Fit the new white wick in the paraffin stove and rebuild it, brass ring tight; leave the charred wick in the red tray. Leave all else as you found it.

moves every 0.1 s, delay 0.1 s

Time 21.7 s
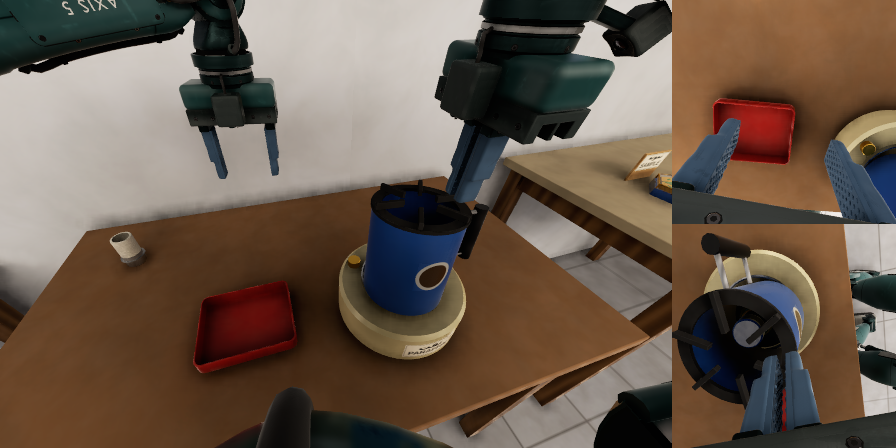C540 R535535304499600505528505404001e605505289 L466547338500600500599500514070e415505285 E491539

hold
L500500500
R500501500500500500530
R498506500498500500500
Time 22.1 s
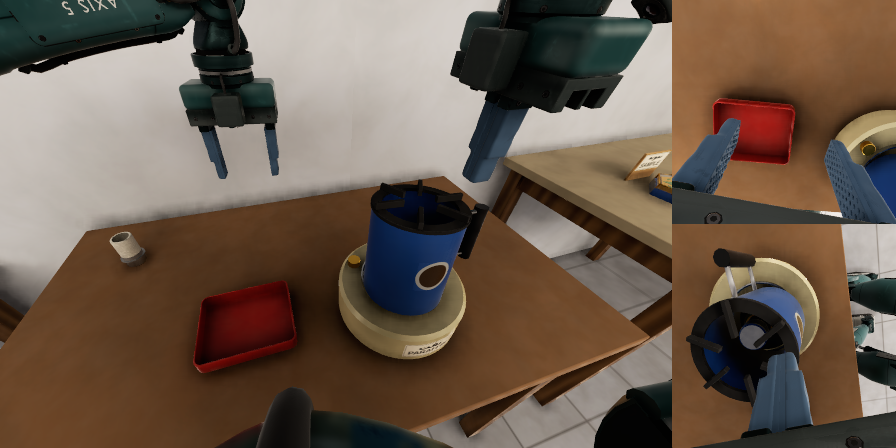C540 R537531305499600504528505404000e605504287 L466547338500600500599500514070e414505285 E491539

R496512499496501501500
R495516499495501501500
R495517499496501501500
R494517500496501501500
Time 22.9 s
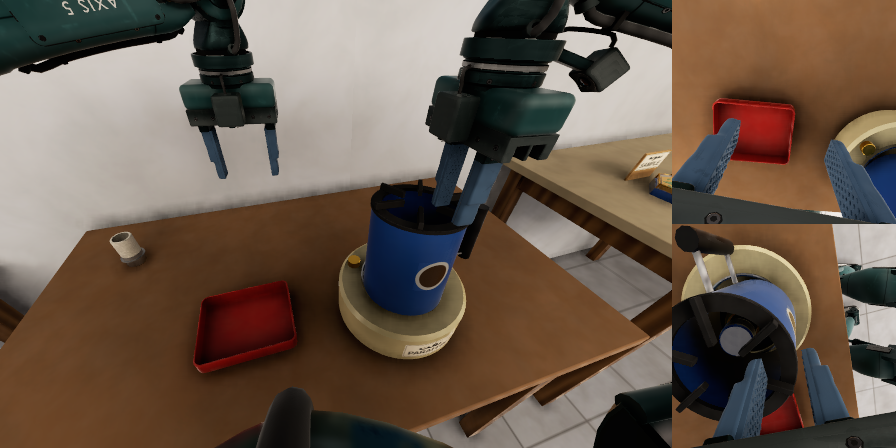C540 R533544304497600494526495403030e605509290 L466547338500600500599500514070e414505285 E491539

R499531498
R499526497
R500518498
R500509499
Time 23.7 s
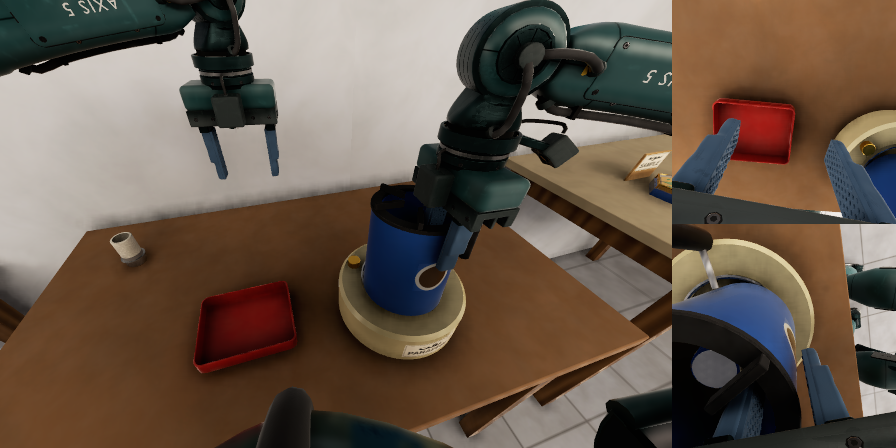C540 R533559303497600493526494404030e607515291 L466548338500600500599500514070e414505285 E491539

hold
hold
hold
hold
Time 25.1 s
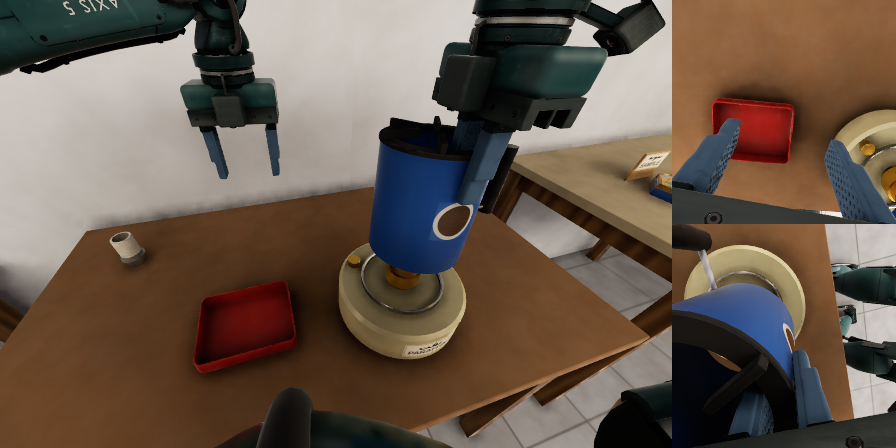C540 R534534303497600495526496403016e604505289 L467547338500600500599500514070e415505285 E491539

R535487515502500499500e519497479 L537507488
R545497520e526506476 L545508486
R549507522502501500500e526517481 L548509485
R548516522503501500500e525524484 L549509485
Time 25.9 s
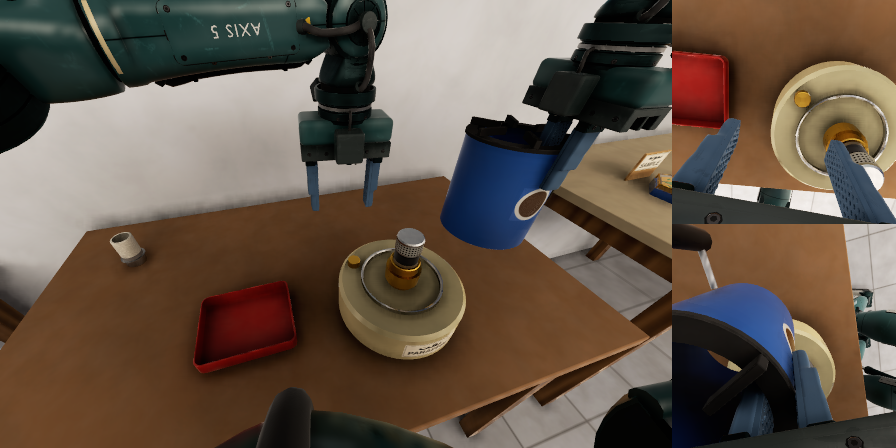C540 R568543318497600498525499403016e620516275 L506555325499600500599501514070e437504291 E491539

R529542514 L547508485
R526543512503500499500 L544508485
R523545511 L532506489
R520546510502500500500 L521504493
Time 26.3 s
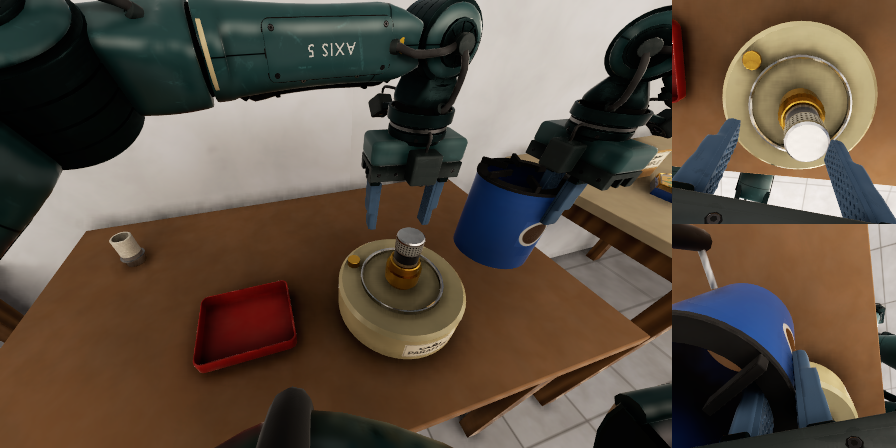C540 R581562324498600500526501403016e626526269 L525558319500600500599501514070e454506291 E491539

R513542507502500500500 L510501497
R506534504503500500500 L503500499
R501522501
R499513500502500499500
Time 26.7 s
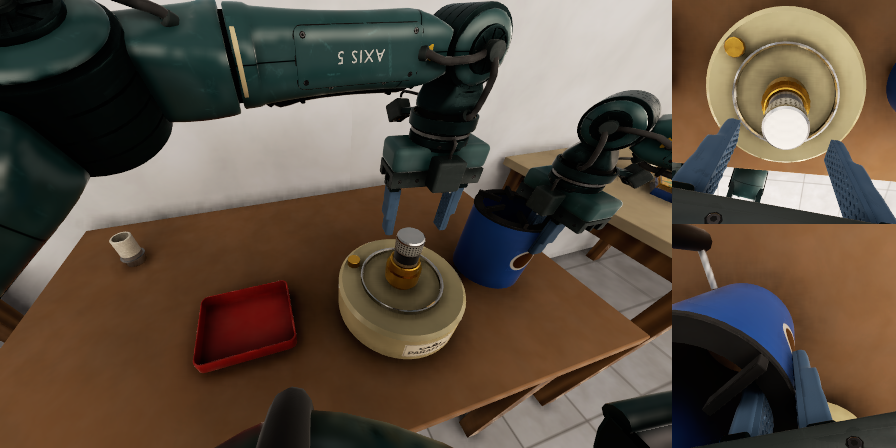C540 R586580326498600502526502403016e629533264 L530559318500600500599500514070e460506290 E491539

hold
R499500500
hold
hold
R500500500501500500517 L500509501500500500487
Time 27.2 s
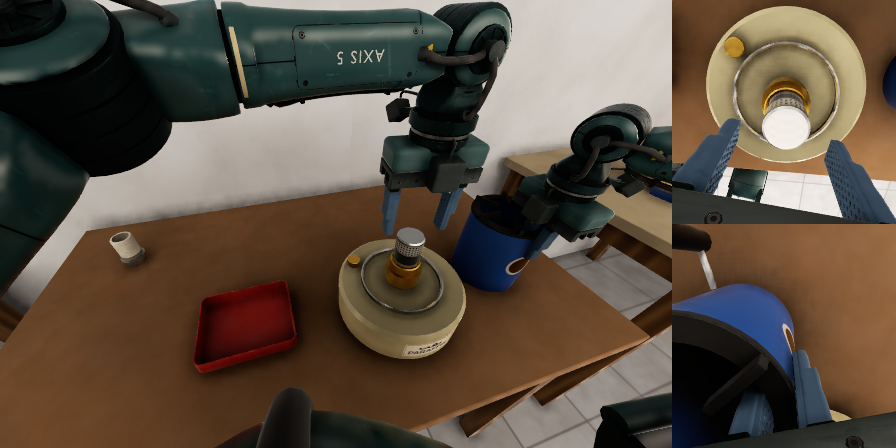C540 R586582327499600503526504403016e629534264 L529559318500600500599500514070e460506290 E491539

R500499500 L501518502
L501520502
R500499500 L501518501
R500499500 L500514500
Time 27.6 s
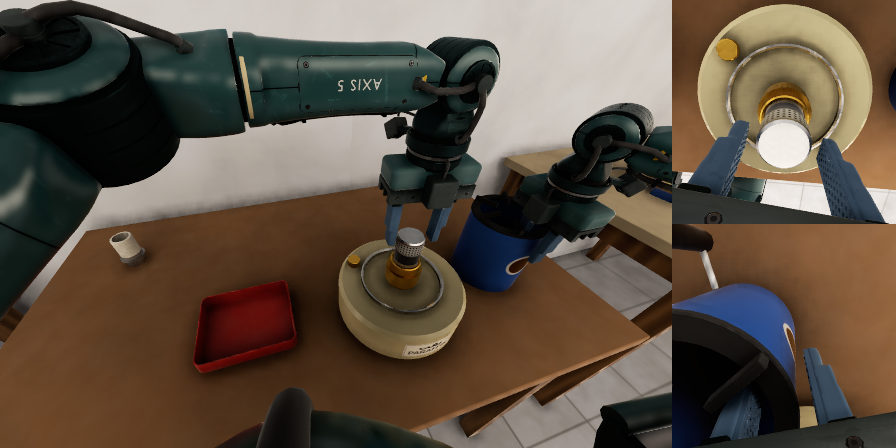C540 R586582327499600504526504403033e629534264 L530566318500600500599500514057e460509291 E491539

R500497500 L500511500
R500489500
R500479500 L500502500
R500469499
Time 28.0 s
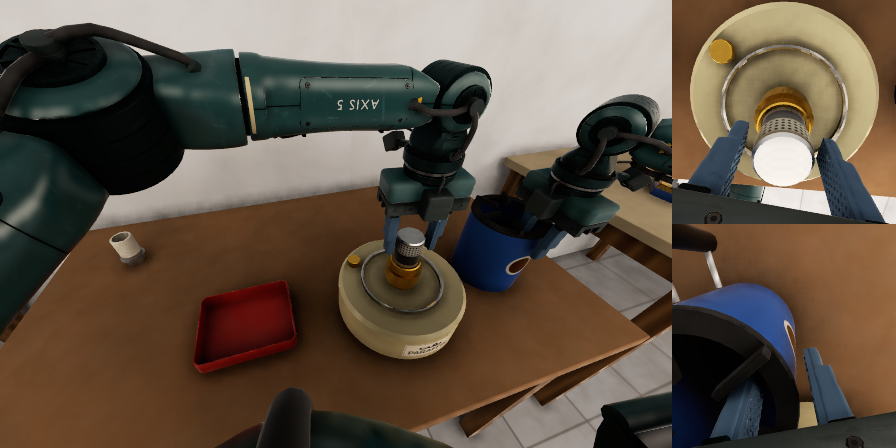C540 R586578327499600504526504403033e629533264 L530569318500600500599500514057e459511292 E491539

R500462499
R500468499
R500478500
R500489500
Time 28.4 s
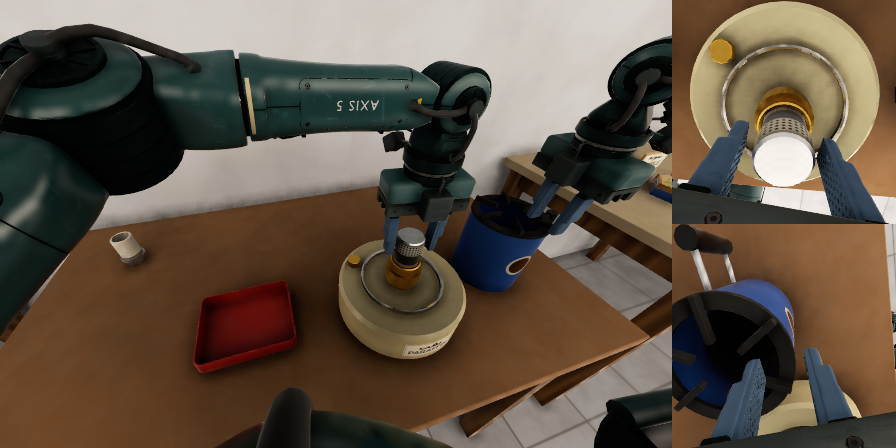C540 R586564327499600504526505403033e628531266 L530570318500600500599500514057e459512292 E491539

hold
hold
L500499500500500500460
L500500500500500500460
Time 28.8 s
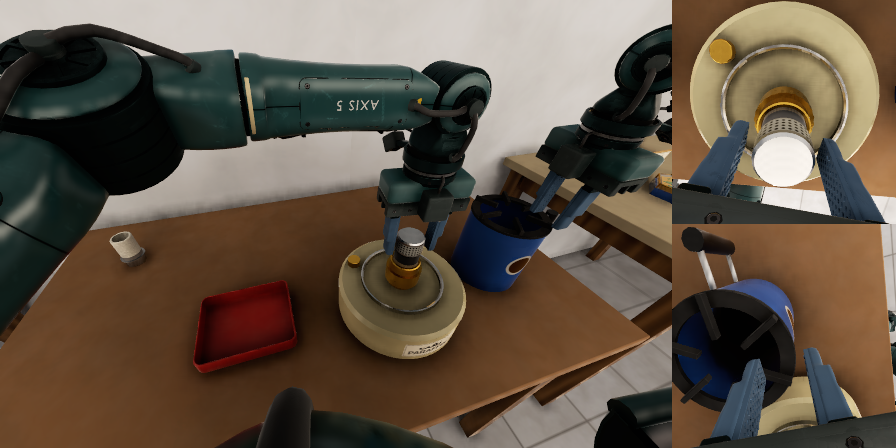C540 R586562327499600504526504403033e628530266 L530570318500600500599500514056e459512292 E491539

L500500500500500500460
L500500500500500500460
L500500500500500500490
L500500500500500500490
L500500500500500500490
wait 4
L500486500
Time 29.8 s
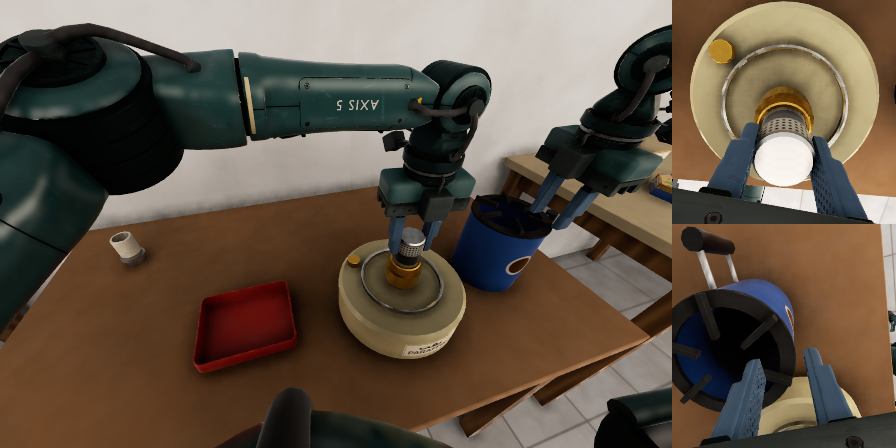C540 R586562327499600504526504403033e628530266 L530570318500600500599500514041e459512292 E491539

L499472501
L493470504
R498500500500501501540 L485478510
R488500499499504500540 L473492519e481495501
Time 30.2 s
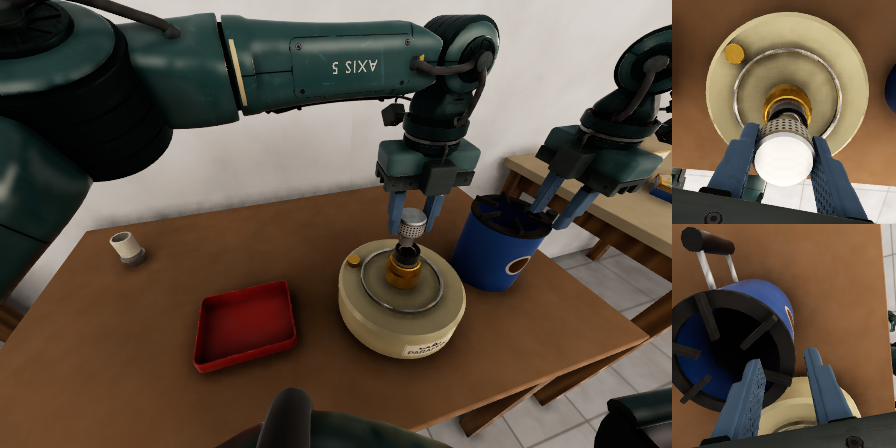C540 R586562327499600504526504403033e628530266 L528559320500600500599500514041e459508291 E491539

R477500497499507500540e495491509 L463506527e473501505
R467501495500511500539e492488513 L460517529
R461501494500514500500e490486516 L462525527
R458502494499515500500e487487521 L464529526
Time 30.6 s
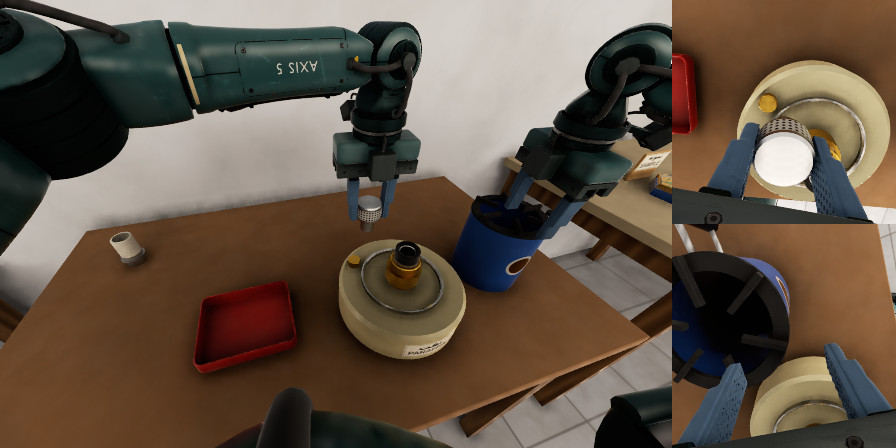C540 R575563325499600503512504401068e626527270 L512563331500600500599500514041e449509293 E491539

R456501494499516500500e484488524 L463530527
R455502493499516501500e481486524 L463530527
R456502493499516501500 L464530526
R456503493500516501500 L464530526
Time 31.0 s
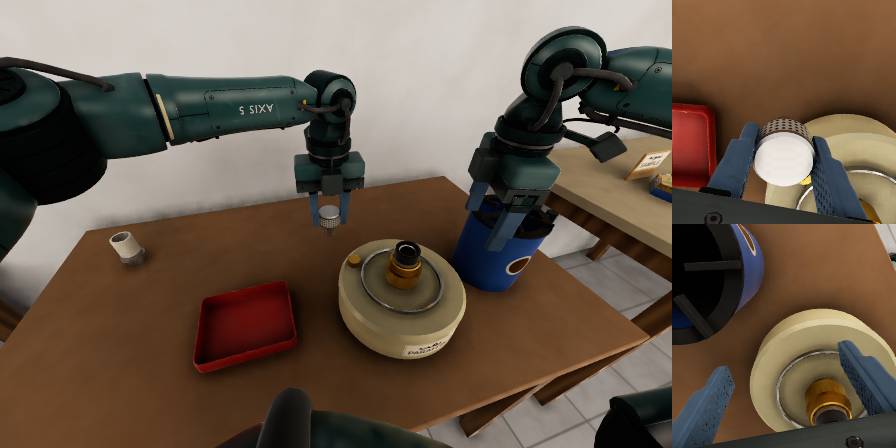C540 R555563322500600502488502401085e619520280 L496577343500600500599500514041e438516296 E491539

R456504493500516501500 L464530526
R459503493499515501500 L467531525
R463503494499515501500e474486519 L471532521
R470503495499513501500 L481530514
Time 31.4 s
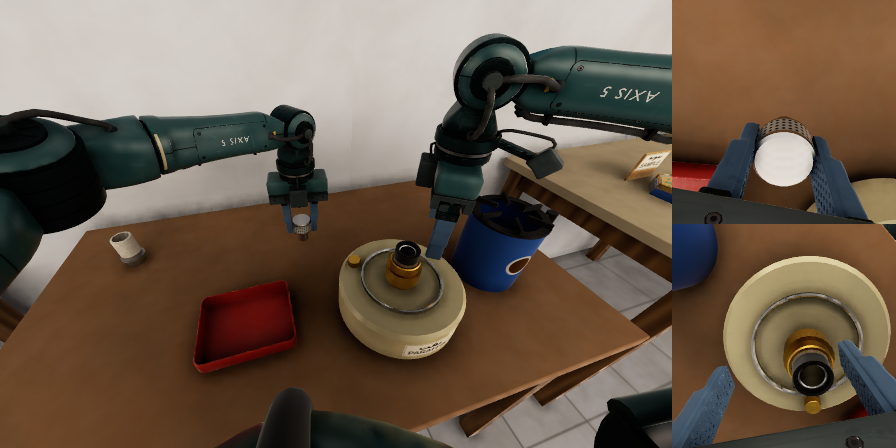C540 R537565319500600501465501406085e608515291 L481591354500600500599500514041e432525297 E491539

R478502497500509501500 L492527506
R489501498500504501500 L499521501
R497500499500501500500 L501513500
L501506500
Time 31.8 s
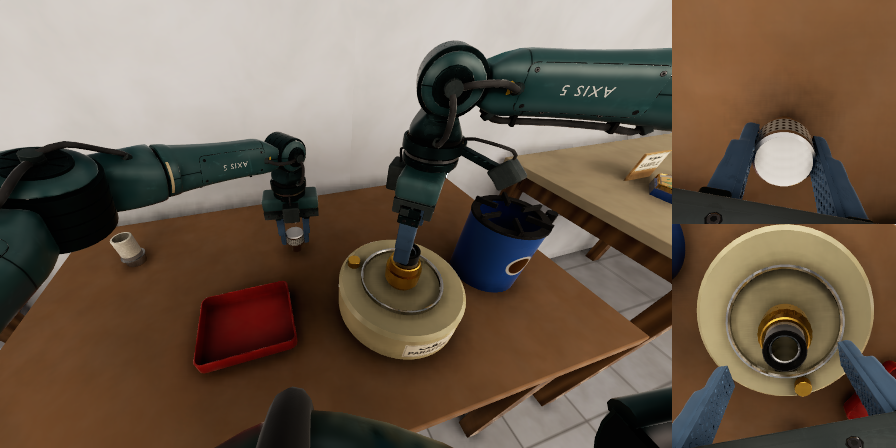C540 R529566318500600500455500411085e601512296 L477602356500600500599500514041e432532298 E491539

hold
hold
hold
R501511500500500500487 L500501500500500499517
R502522500 L500500500
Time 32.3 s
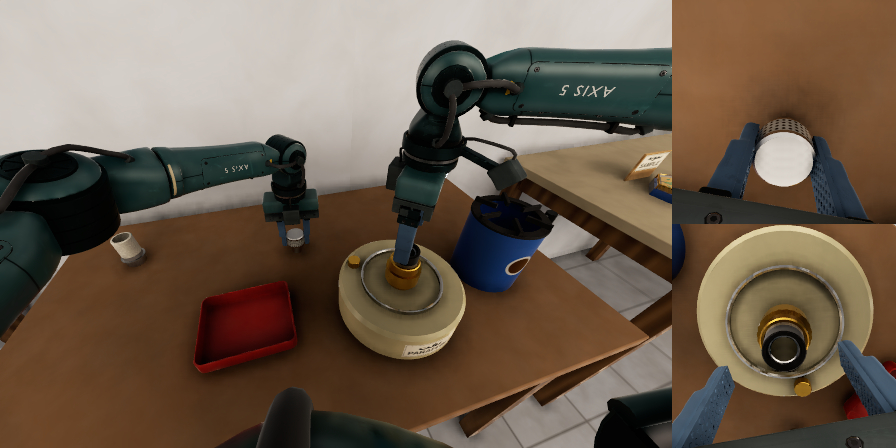C540 R529566318500600500455500411085e601512296 L477602357500600500599500514041e432533298 E491539

R501528500 L500499500
R500529500
R500526500 L500498500
R500523500 L500497500
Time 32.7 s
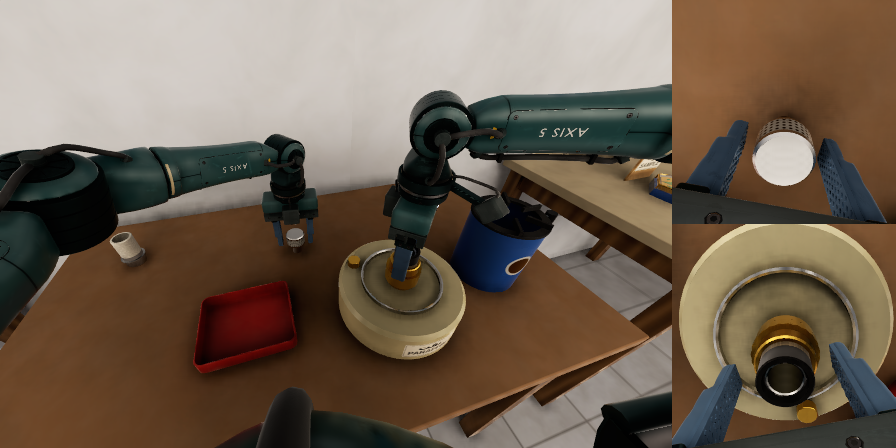C540 R530578317500600500455500411072e601516297 L477602357500600500599499514058e431533298 E491539

R500518500 L500487500
R500512500 L500477499
R500506500 L500474499
L500477500
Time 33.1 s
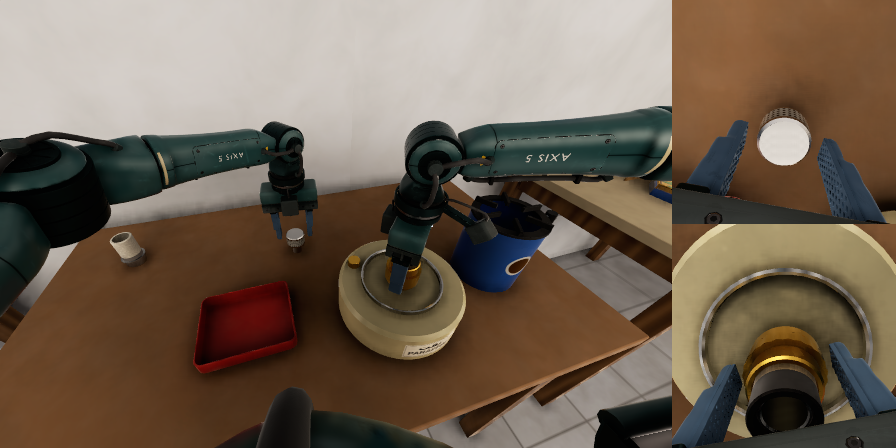C540 R530585317500600500455500411072e601520298 L477595356501600500599499514058e431530298 E491539

L500486500
R500500500 L500495500
hold
R500500500500500500460
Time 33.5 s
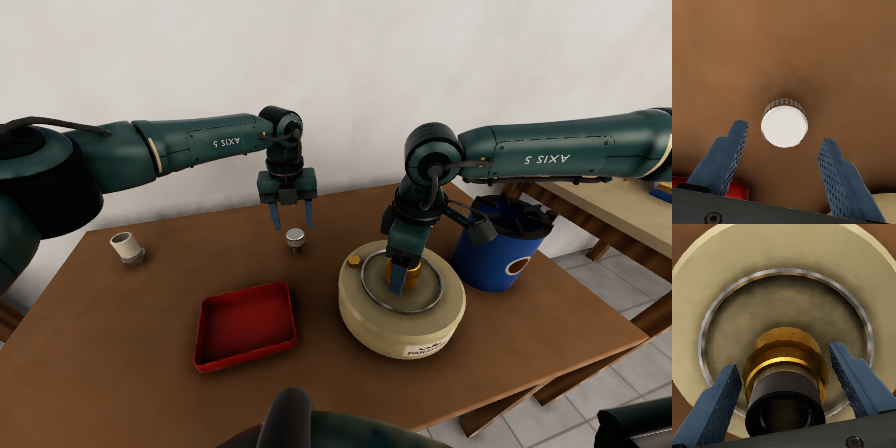C540 R530585317500600500455500411072e601520299 L477590357501600500599499514058e431527297 E491539

R500500500500500500460
R500500500500500500460e499496499
R500500500500500500460
R501500501500500500490
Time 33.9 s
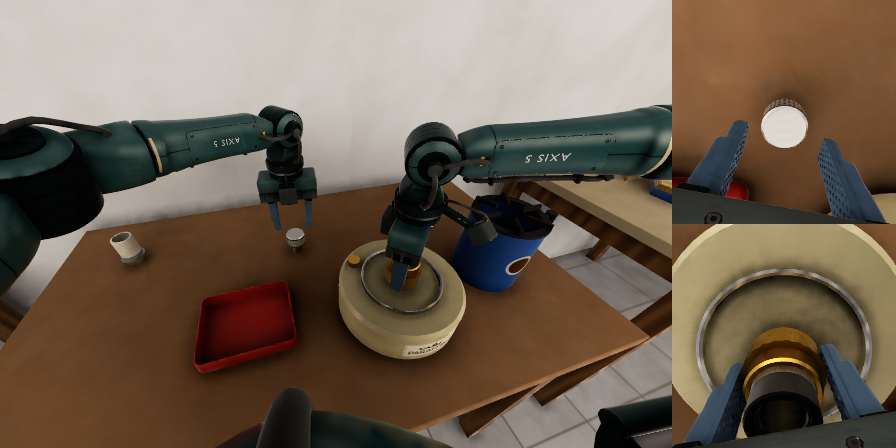C540 R530585317500600500455500411058e601519298 L477590357501600500599499514058e431527297 E491539

R501500501500500500490
R501500501500500500490
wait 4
R501500501500479500500
R501500501500457499500
R501500501500449499500
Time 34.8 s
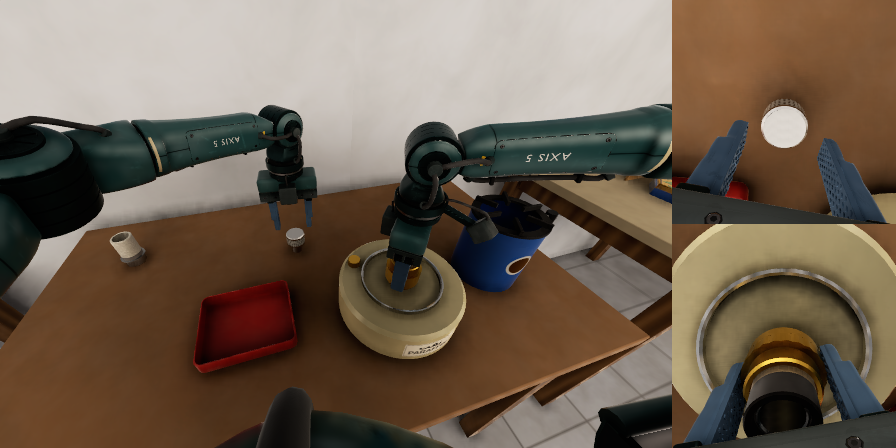C540 R530585317500600500467500406058e601519298 L477590357501600500599499514058e431527297 E491539

R501500501500448499500e499502501
R501500502500448499500
R501500502500447499500
R501500502500448499500
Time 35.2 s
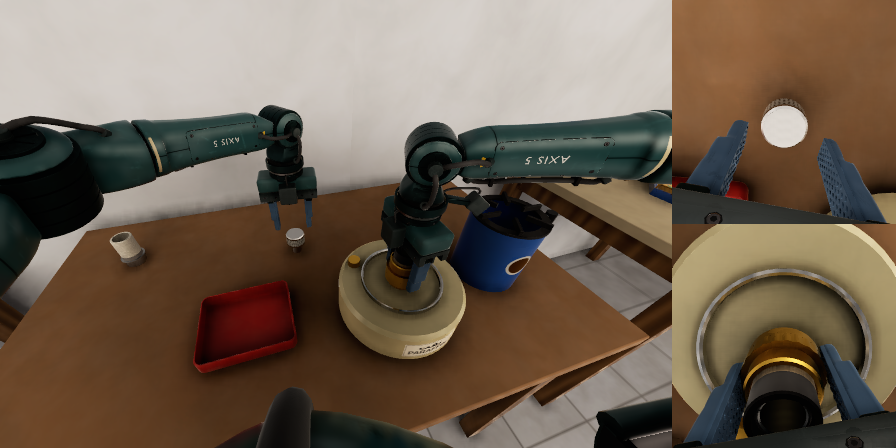C540 R530585317500600500542500409058e602521299 L477590357501600500599499514058e431527298 E491539

R501500502500448499500e499502501
R501500502500448499500
R501500502500448499500
R501500502500448499500
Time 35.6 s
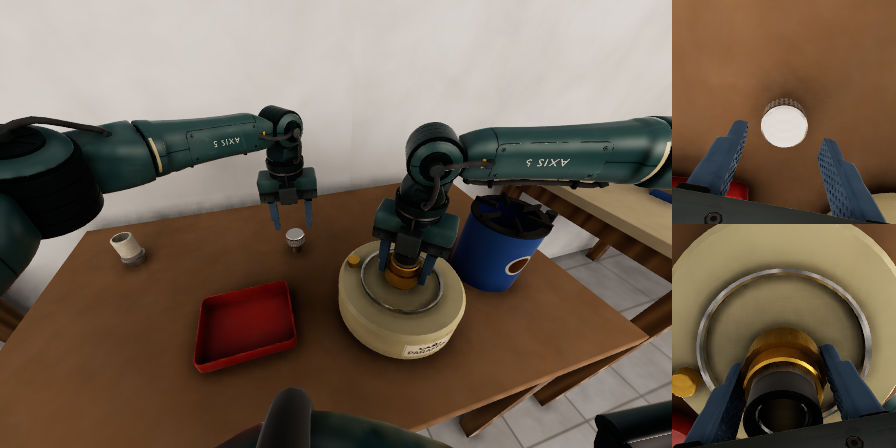C540 R530585317499600500597501476058e602524299 L477590357501600500599499514058e431527298 E491539

R500500502500448499500e499501501
R500500502501447498500
R500500502501448498500
R500500502501448499500
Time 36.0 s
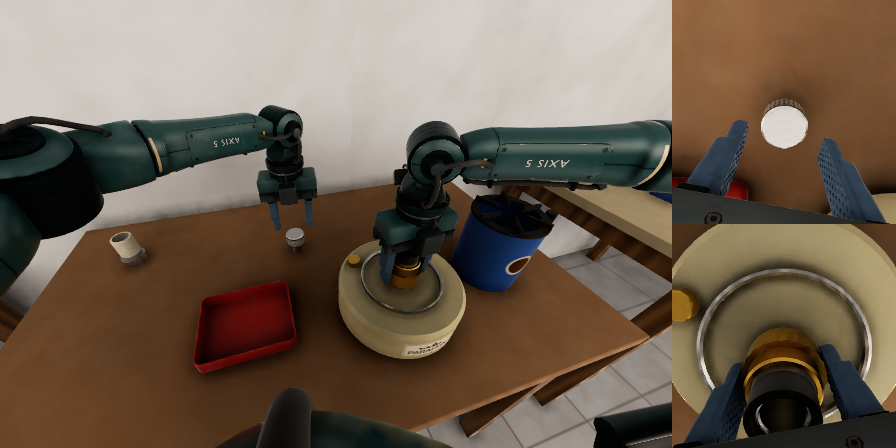C540 R530585317499600499590501543058e602525299 L477590357500600500599499514058e431527298 E491539

R500500502501451499510e499500501
R500500502501469499500
hold
hold
